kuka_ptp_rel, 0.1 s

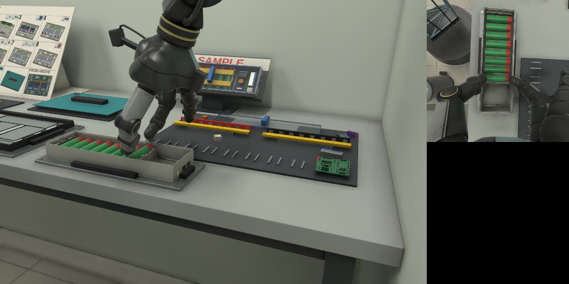R joints 12 34 14 114 13 49 -56, 586 71 63, -26 30 -92, 69 72 4, 44, tips 0 -35 176, 30 124 157, 0 33 178, -30 125 157. Torso joints 450. Base. Camera 467 -522 269, 37 86 -34, 92 -39 2

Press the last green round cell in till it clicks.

PTP_REL {A1 -0.82, A2 -2.81, A3 0.60, A4 3.72, A5 -5.46, A6 -5.67, A7 5.49}
GRIP(46.1)
SET_torso({t1 -0.9})
